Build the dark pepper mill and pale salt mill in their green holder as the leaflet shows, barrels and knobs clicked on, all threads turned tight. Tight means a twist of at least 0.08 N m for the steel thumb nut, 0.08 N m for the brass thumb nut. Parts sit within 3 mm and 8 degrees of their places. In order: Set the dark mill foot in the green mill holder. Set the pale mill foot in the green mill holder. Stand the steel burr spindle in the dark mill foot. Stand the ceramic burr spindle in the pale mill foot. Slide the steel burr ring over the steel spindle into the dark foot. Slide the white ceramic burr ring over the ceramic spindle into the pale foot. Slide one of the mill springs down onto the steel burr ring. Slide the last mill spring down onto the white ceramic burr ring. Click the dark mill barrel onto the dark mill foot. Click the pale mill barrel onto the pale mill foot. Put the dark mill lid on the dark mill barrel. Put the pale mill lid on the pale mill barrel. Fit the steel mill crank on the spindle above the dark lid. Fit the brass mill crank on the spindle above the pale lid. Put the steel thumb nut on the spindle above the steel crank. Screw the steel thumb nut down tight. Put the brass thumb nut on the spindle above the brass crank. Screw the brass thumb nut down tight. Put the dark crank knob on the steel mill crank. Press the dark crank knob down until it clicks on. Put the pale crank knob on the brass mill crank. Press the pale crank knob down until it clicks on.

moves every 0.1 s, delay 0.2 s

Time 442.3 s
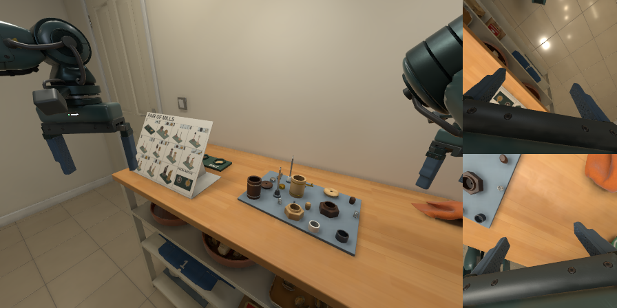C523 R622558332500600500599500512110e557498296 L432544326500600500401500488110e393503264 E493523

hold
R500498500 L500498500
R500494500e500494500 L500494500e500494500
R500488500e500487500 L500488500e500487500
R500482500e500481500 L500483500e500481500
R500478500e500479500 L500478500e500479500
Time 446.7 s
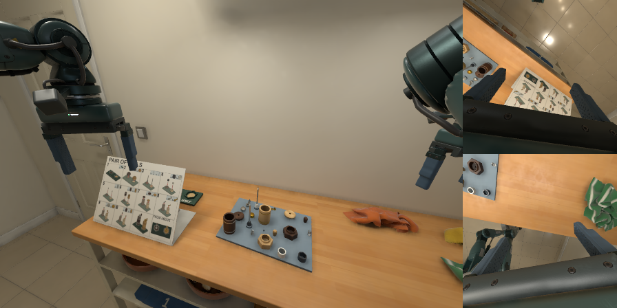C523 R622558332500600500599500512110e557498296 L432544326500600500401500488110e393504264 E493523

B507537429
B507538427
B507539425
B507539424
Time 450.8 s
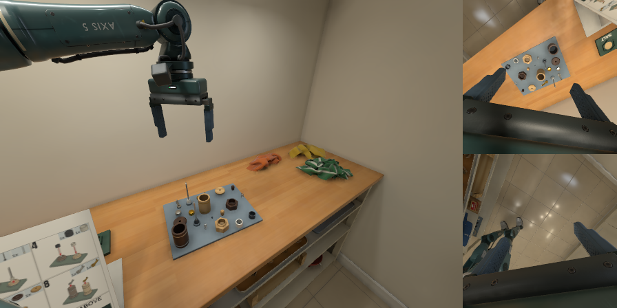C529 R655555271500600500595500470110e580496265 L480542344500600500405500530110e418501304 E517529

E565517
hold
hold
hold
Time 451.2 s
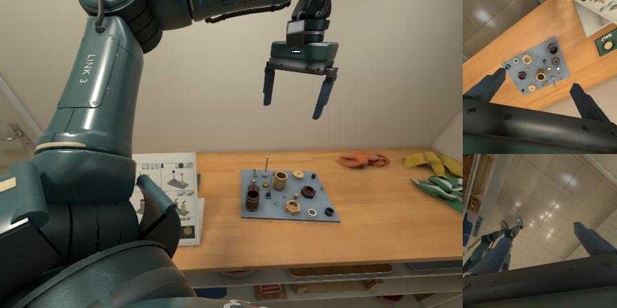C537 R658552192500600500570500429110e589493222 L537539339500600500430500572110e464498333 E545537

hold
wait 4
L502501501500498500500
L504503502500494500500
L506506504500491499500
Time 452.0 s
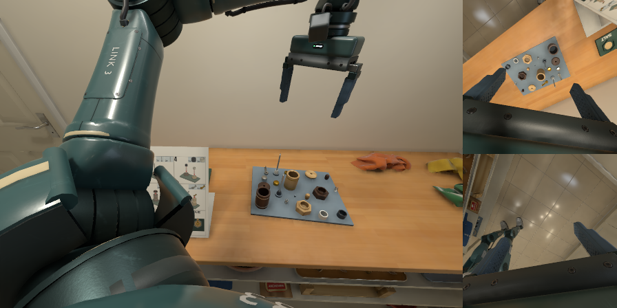C537 R657552188500600500568500427110e589493219 L540539338500600500432500574110e466498334 E547537

L508508506501488499500
L511510507501485499500e508505503
L513511508501482498500e509507504
L515513509501479498500e510507504
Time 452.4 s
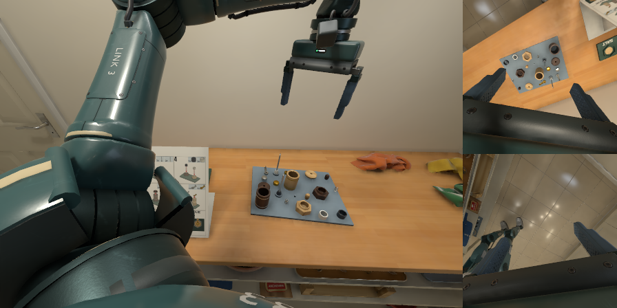C537 R657552188500600500568500427110e589493219 L543541340501600500424501565110e468498334 E547537

L516515510501476497500e512506503
L518518511501474497500e513508503
L519520512501472497500e514509504
L520522513500470496500e515510504
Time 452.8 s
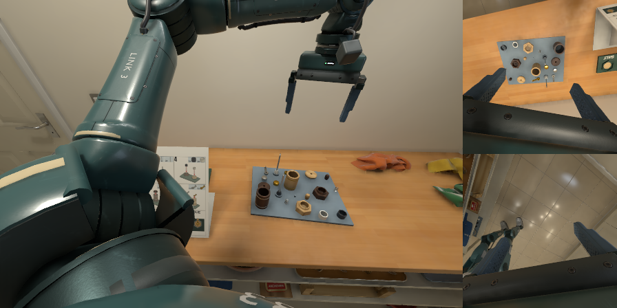C537 R657552188500600500568500427110e588493219 L550547344504600502406503534110e474502336 E547537

L521524513500468496500e515512504
L521526514501466495500e516513504
L522527514501465495500e516513503
L521528513500464494500e517514503
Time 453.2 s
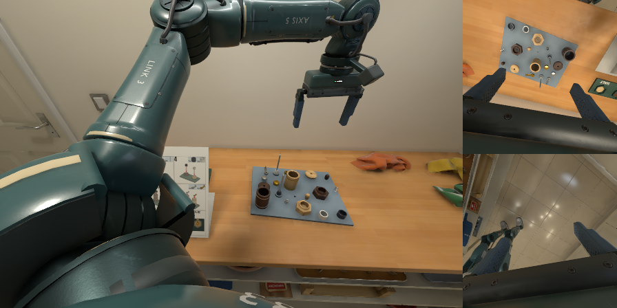C537 R657552188500600500568500427110e589493219 L557555349507600505400507496110e479505337 E547537

L521529513499464494500e517516503
L521531513499464493500e517517503
L521532512499464493500e517517502
L520532511499463493500e516518501
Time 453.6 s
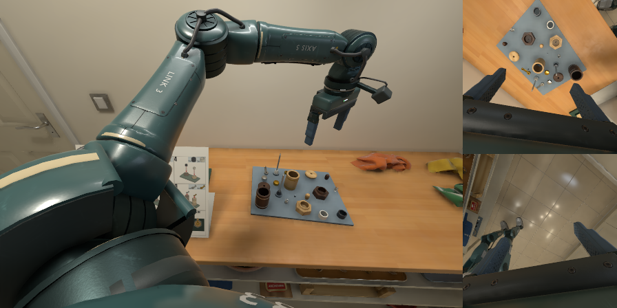C537 R657552188500600500568500427110e588493220 L567567355511599509417514447110e487511338 E547537

L519532510499464492500e515518501
L518532509499465492500e514519500
L516532508498466492500e514519500
L516531507498468492500e513519499
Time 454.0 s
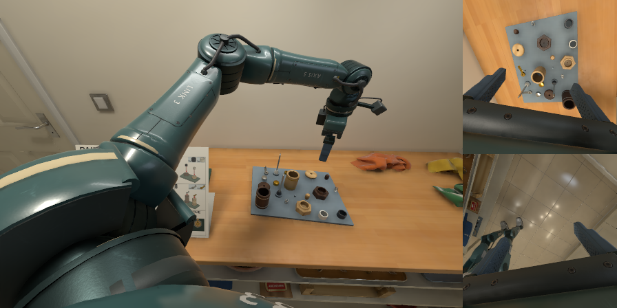C537 R657552188500600500568500427110e588493219 L576583360515598515463519409110e495521339 E547537

L515530506498469491500
L513529504497471491500
L511528504497473492500
L511526502497475492500e510516498
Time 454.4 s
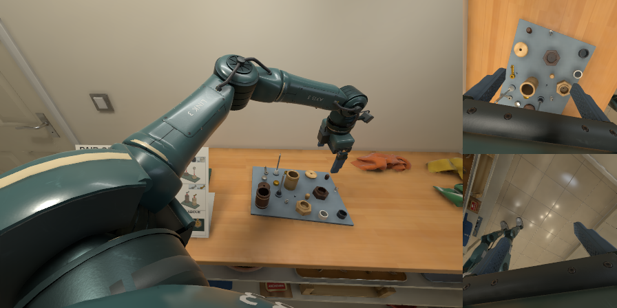C537 R657552188500600500568500427110e588493219 L582594363518597518505518402110e500527338 E547537

L510524502498477493500e509517498
L508522501497479493500e507516499
L507519501497482494500e505513498
L506517500498484494500e506510498
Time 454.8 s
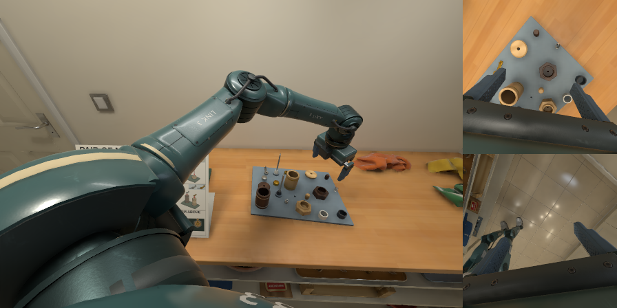C537 R657552188500600500568500427110e588493219 L587606364521595522543511410110e504534337 E547537

L505514500498487495500e504510499
L504512499498490496500
L502508500499492497500
L502506500499495498500
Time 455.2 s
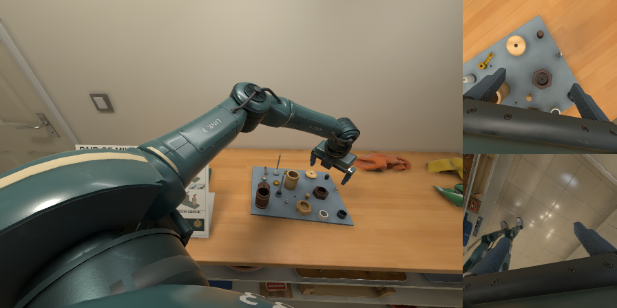C537 R657552188500600500568500427110e588493219 L589613364524594523564503423110e506539336 E547537

L501503500
L500501500500499500500
hold
hold
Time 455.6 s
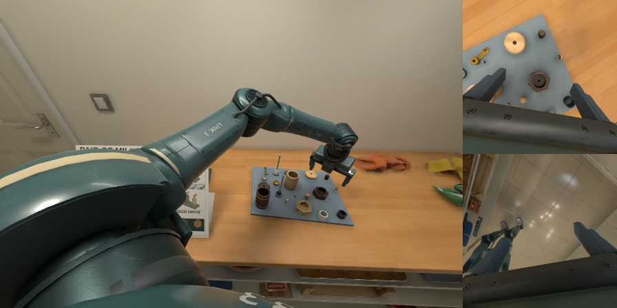C537 R657552188500600500568500427110e589493220 L590616364525594523570500428110e507541336 E547537

L499505497500501500460
L499511495500501500460
L498520494500501500460
L499525493500502500465
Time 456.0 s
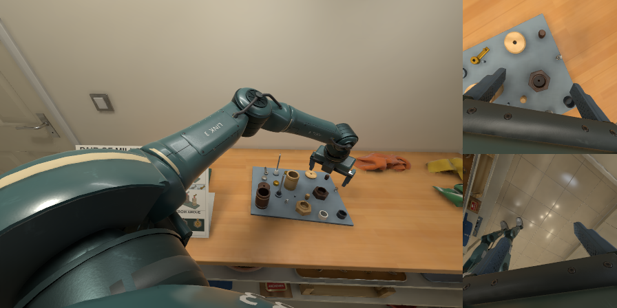C537 R657552188500600500568500427110e589493220 L590617364525594524570500428110e507541336 E547537

L499523495
L500516498
L500508499
hold
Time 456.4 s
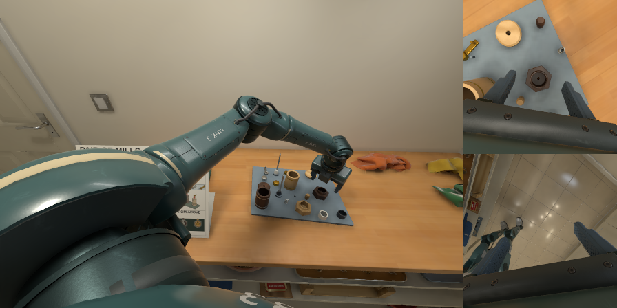C537 R657552188500600500568500427110e588493219 L590626361525594523568500427074e508546336 E547537

L500500500
hold
L500501500
L500508500
L500515500
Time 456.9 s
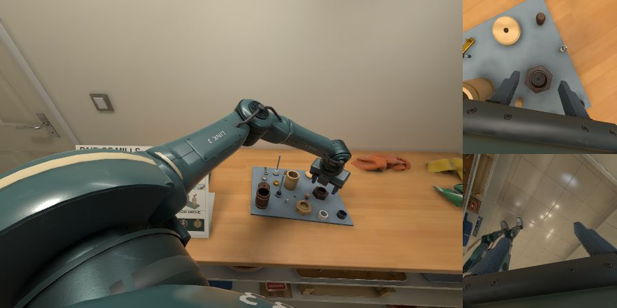C537 R657552188500600500568500427110e589493219 L590628361525594523568500427066e508547336 E547537

L500519500
L500517500
L500512500
L500505500
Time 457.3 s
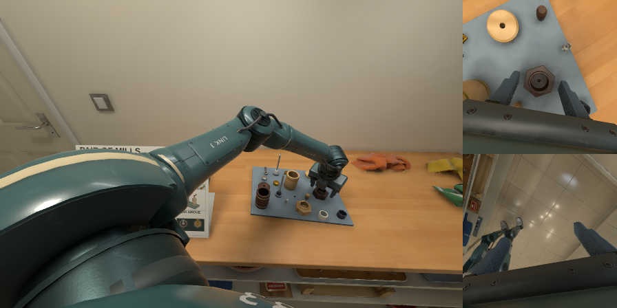C537 R657552188500600500568500427110e588493219 L590635361525594523568500427066e509552334 E547537

L500502500
hold
L500500500499500500476
hold
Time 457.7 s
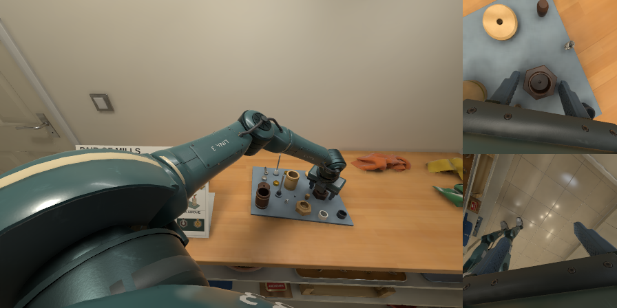C537 R657552188500600500568500427110e589493220 L590636361525594523568500427066e510553334 E547537

L500500500500500500500
hold
hold
hold
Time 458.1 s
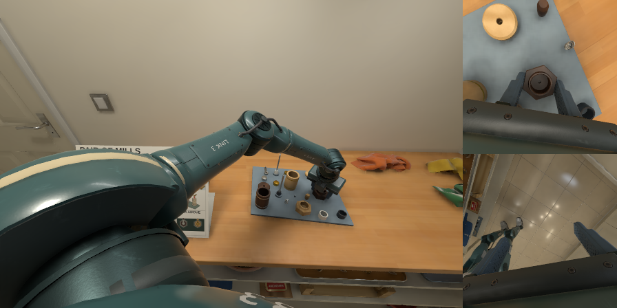C537 R657552188500600500568500427110e589493219 L590636361525594523568499427049e510553334 E547537

L500500500500500500492
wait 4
L500492500
L500481500
L500466501
L500455501
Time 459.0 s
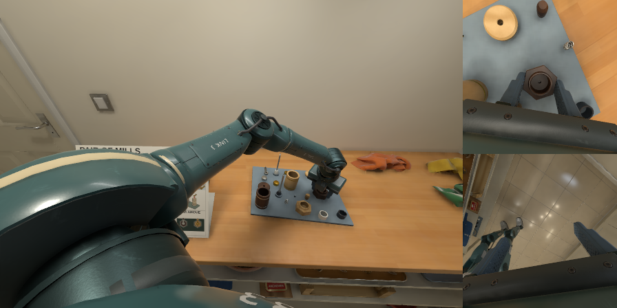C537 R657552188500600500568500427110e588493219 L590633361525594523568500427049e509550335 E547537

L500447500
L498445501500499501500
L491445503500495501500
L483449504500491500500e483464504
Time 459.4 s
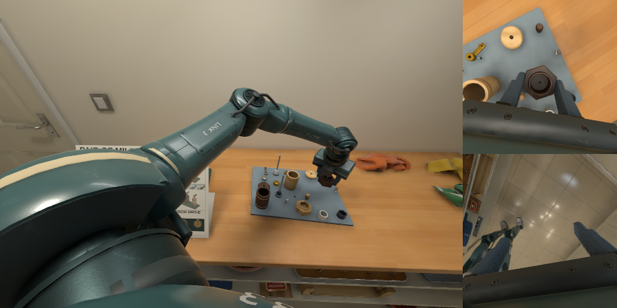C537 R657552188500600500568500427110e589493219 L589615361525594523568500427049e506541337 E547537

L473464506500486500500
L466480508499482500500
L463495509499480500500
L463503509500480501500
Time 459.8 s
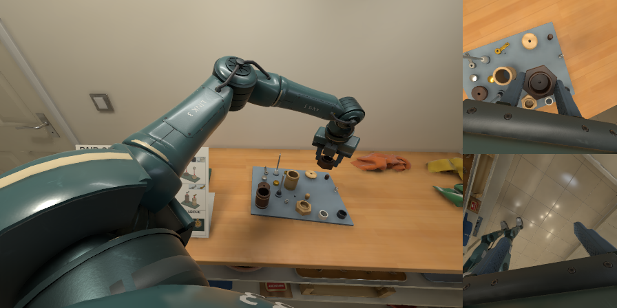C537 R657552188500600500568500427110e589493220 L581596363521594527579500439049e499527339 E547537

L463506508500481501500
L463506508500481501500e476502509
L463506508500480500500e475504509
L463507508500480500500e477505508
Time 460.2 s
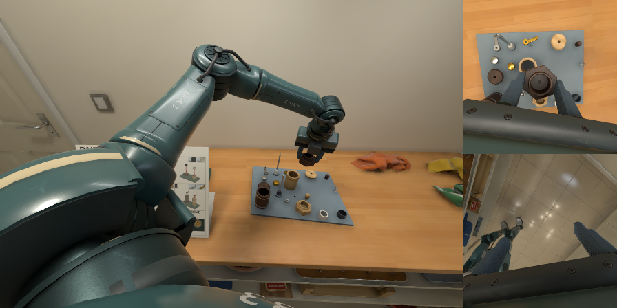C537 R657552188500600500568500427110e588493219 L565597367512594531593500464049e488523342 E547537

L463506508500480500500e476508508
L463506508500480501500e476508507
L462507508500481501500
L463507507500481500500
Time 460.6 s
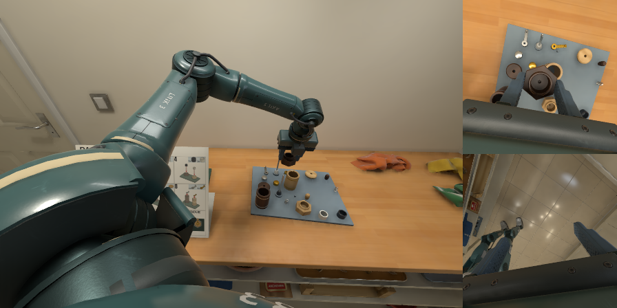C537 R657552188500600500568500427110e588493219 L549600370503594533600500493049e478525346 E547537

L463507507500480500500e476509504
L463506507500480501500e475512504
L462506507500480501500e475508502
L463506507500481500500
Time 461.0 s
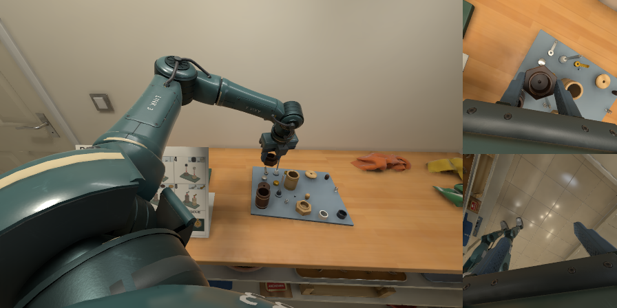C537 R657552188500600500568500427110e589493220 L533602374493594533598500522049e467528348 E547537

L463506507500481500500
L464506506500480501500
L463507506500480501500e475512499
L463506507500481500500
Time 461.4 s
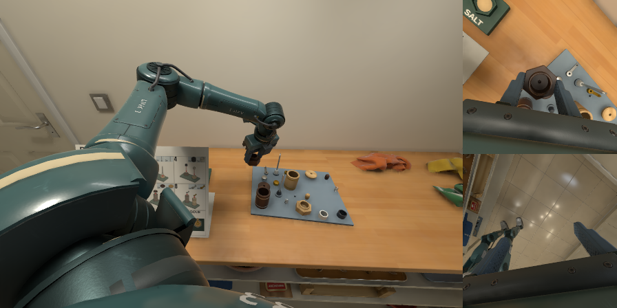C537 R657552188500600500568500427110e589493219 L516605377482594529586500552049e455531348 E547537

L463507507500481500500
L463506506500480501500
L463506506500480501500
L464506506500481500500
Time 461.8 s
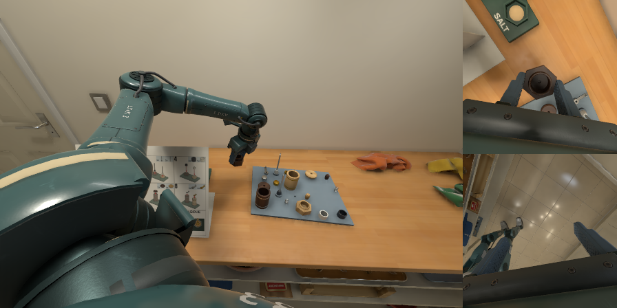C537 R657552188500600500568500427110e589493219 L502608380476594523570500571048e447535348 E547537

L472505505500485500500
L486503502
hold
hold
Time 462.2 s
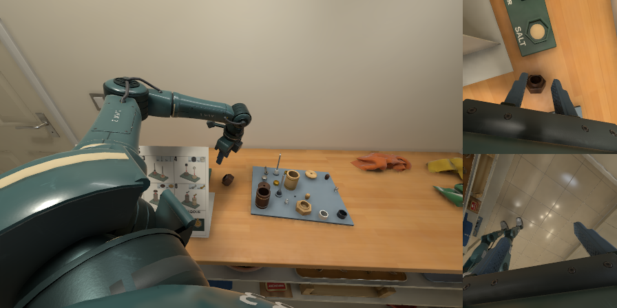C537 R657552188500600500568500427110e589493219 L489610382471594516550501586041e438538346 E547537

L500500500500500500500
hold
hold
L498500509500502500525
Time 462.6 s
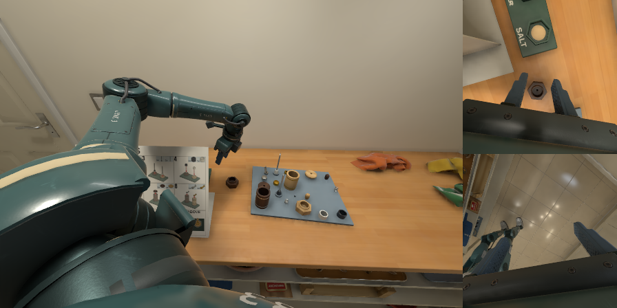C537 R657552188500600500568500427110e588493219 L488610382471594516550501586041e438538346 E547537

L494500519500505500500
L490500533500510500500
L486500545501513500500
L484500552501515500500
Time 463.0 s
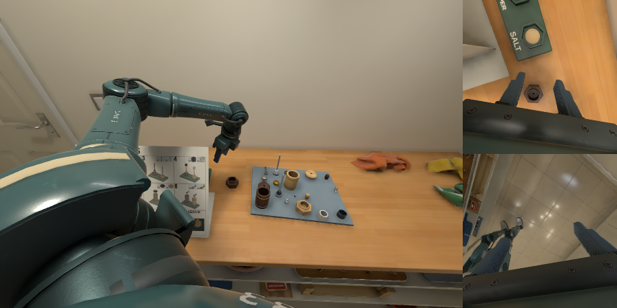C537 R657552188500600500568500427110e588493219 L487610387472594518555501584054e437538346 E547537

L483501554500516500500
L483501554500516500500
L485500550501514500500
L489499538501511500500
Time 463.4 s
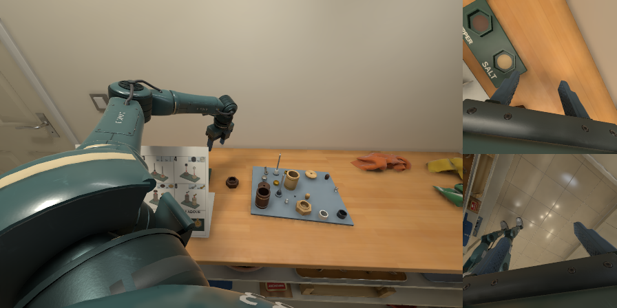C537 R657552188500600500568500427110e588493219 L480610409476594523572501570066e439539346 E547537

L492500526501508500500
L497500513
hold
hold
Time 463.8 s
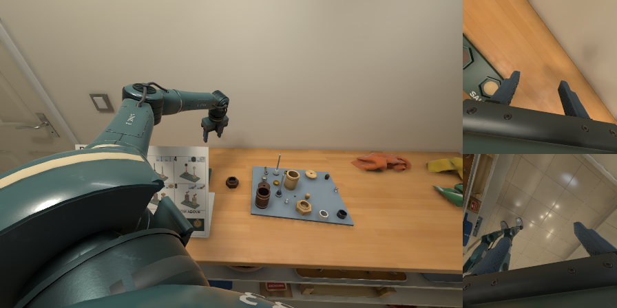C537 R657552188500600500568500427110e588493219 L476610424480594527581500559066e445542348 E547537

L500500500
hold
B499497500
B498492500
B496486500
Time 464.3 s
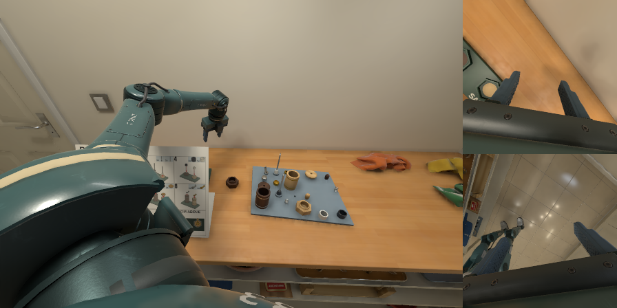C537 R657552188500600500568500427110e588493219 L476610424480594528581500559066e446542348 E547537

B494481499
B493476499
B492471499
B491468499
